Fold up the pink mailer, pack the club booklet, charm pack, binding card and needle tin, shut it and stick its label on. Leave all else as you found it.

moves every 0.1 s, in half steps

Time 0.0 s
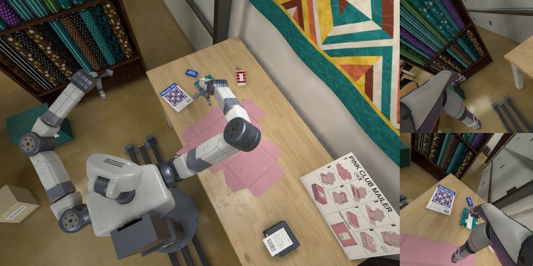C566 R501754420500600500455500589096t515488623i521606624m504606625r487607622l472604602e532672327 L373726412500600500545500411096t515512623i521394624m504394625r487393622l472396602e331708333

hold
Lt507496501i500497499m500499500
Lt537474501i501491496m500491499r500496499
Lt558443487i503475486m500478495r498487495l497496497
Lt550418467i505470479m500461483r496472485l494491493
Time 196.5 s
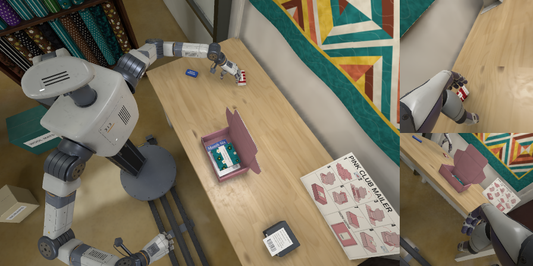C566 R457765244513598511576483562016t509510625i520540614m505542612r489544612l472557609e357737242 L541778466501600505403500523080t515501624i521406626m504406625r488405622l473406607e434729479

L581506586499472498500
L579506584501472497500
L576510581502472499500
L560532565502478499500
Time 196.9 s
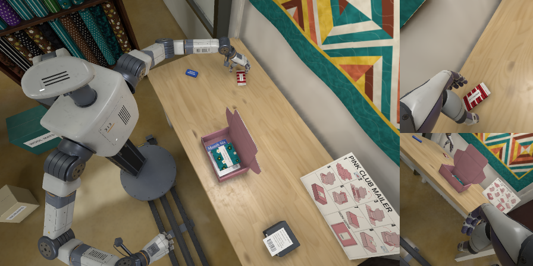C566 R457765244513598511576483562016t509510625i520540614m505542612r489544612l472557609e357737242 L556780483501600504400501505080t515501624i521406626m504405625r488405622l473406607e448727477

L543554545502484499500
L521548521
hold
hold
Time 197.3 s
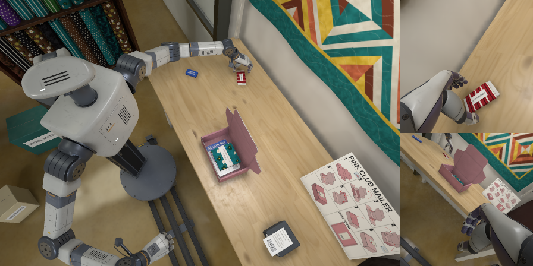C566 R457765244513598511576483563016t509510625i520540614m505542612r489544612l472557609e357737242 L560787487501600505400501500080t515501624i521406626m504405625r488405622l473406607e455729473

hold
hold
L503526497500498500500
L506550494500496500500
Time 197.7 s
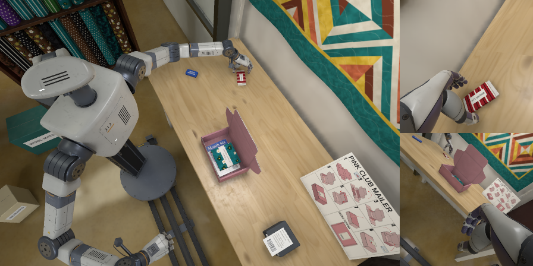C566 R456765244514598511576483562016t509510625i520540614m505542612r489544612l472557609e357737242 L560789487501600505400501499080t515501624i521406626m504405625r488405622l473406607e455729472

L506562492500494500500
L506552494
L503542497
L501530497
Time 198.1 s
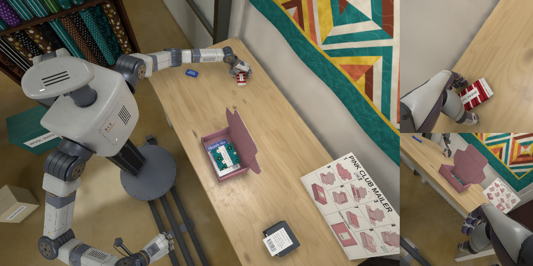C566 R457765244513598511576483562016t509510625i520540614m505542612r489544612l472557609e357737242 L561799486501600505400501497080t515501624i521406626m504405625r488405622l473406607e458734468

L499518498
hold
L500502500
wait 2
Lt500494500i500504500m500505500r500505500l499505502
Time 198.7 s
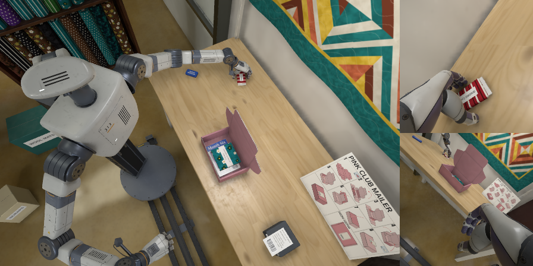C566 R456765244514598511576483562016t509510625i520540614m505542612r489544612l472557609e357737242 L561801485501600505400501497080t515501624i521406626m504406625r488405622l473406607e458735467

hold
Li500504500m500505500r500505500l500505502
Lt500494500i500504500m500505500r500505500l500505500
Lt500494500i500504500m500505500r500505500
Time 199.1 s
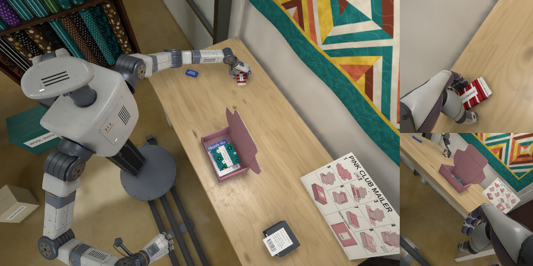C566 R456765244514598511576482562016t509510625i520540614m505542612r489544612l472557609e357737242 L561800485501600505400501497071t515496624i521410625m504411625r488411621l473412610e458734467

Lt500494500i500505500m500505500r500505500l500503500
L500502500t500494500i500505500m500505500r500505500l500505500
Lt501494500i500505500m500505500r500505500
Lt501494500i500505500m500505500r500505500
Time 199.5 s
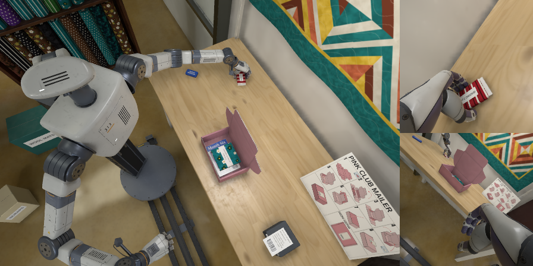C566 R456765244514598511576482562016t509510625i520540614m505542612r489544612l472557609e357737242 L561800485501600505400501497059t514491624i521415625m504418625r488417621l473419609e458734467

Li500505500m500505500r500505500l500504500
Lt500495500i500505500m500505500r499505500l500504500
Lt500499500i500505500m499500500r499505500l500504500
Li500505500m500499500r499500500l500504500
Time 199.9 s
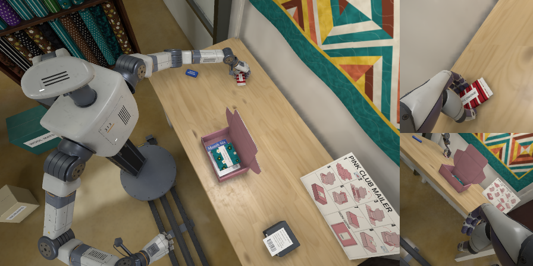C566 R456765244514598511576482562016t509510625i520540614m505542612r489544612l472557609e357737242 L561800485501600505400501497054t515489624i521420625m504421626r487422622l473423609e458734467

Lt500499500i500505500r500499500l500504500
Lt500495500i500502500m500502500r501501500l499500500
Lt501486499i500506499m500504499
Lt501478498i500510499m500506499r500503500l500498500
Lt501477496i500511498m500506498
Lt501476496i500512498m500507498r500503499l500501500
Li500513498m500508498r500504499
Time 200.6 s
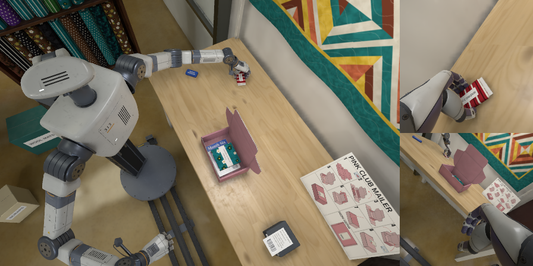C566 R456765244514598511576482562016t509510625i520540614m505542612r489544612l472557609e357737242 L561800485501600505400501497051t515487624i521421625m504421625r487422622l473424609e458734467

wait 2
L500494500
L500486500
L503478501
L500470500
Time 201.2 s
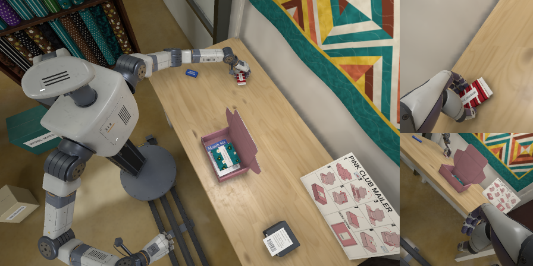C566 R457765244513598511576483562016t509510625i520540614m505542612r489544612l472557609e357737242 L561798485501600505400501497051t515487624i521421625m504422625r487422621l472425609e458734468

L496450495500502500500
L488436487500506500500
L466444465500518500500
L442466443500532500500
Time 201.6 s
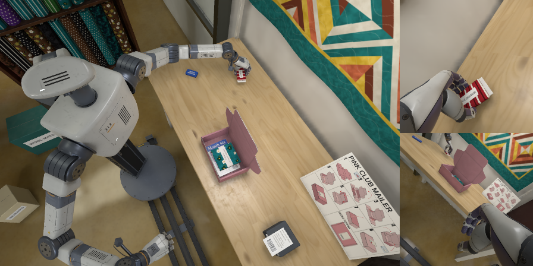C566 R457765244513598511576483562016t509510625i520540614m505542612r489544612l472557609e357737242 L558788483501600506400501502051t515487624i521421625m504422625r487422621l472425609e452730473

L427488426500540500500
L426498423498542501500
L425502421498542501500
L426502423498540501500
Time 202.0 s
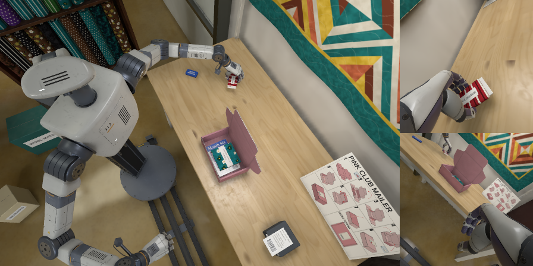C566 R457765244514598511576482562016t509510625i520540614m505542612r489544612l472557609e357737242 L544787468503600505404501528051t515487624i521421625m504422625r487422621l472425609e439730478

L426502423500540500500
L426502423499542503500
L425502421499542503500
L426502423498542501500
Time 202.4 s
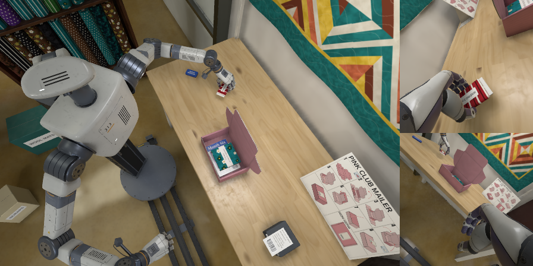C566 R456765244514598511576482562016t509510625i520540614m505542612r489544612l472557609e357737242 L530787453504600504416501553051t515487624i521421625m504422625r487422621l472425609e429729479

L426504423498540501500
L426502423500542500500
L426502423500542500500t499477496m501507499r501503500
L428500422498542501500
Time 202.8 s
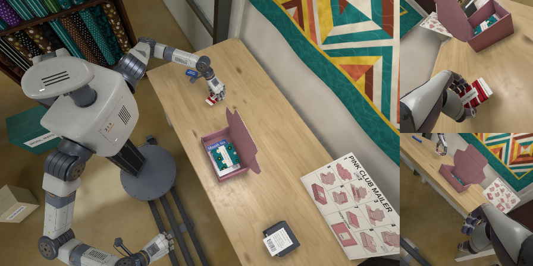C566 R457765244514598511576483562016t509510625i520540614m505542612r489544612l472557609e357737242 L517787440505600504431501572051t515487624i521421625m504422625r487422621l472425609e422728480

L429498419499540503500
L433492414499538503500
L448478407500534500500
L469464401500528500500
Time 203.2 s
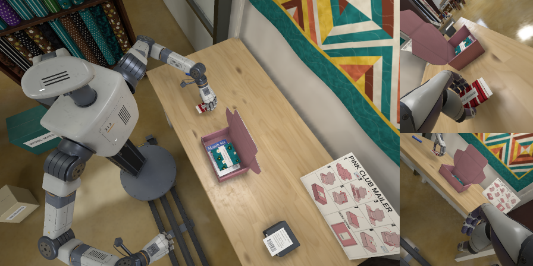C566 R457765244513598511576483562016t509510625i520540614m505542612r489544612l472557609e357737242 L502785421505600502455501589051t514487624i521422625m505421625r488422622l472425609e420727481

L497448403500518500500
L518440402
L535446403
L542458401498500501500
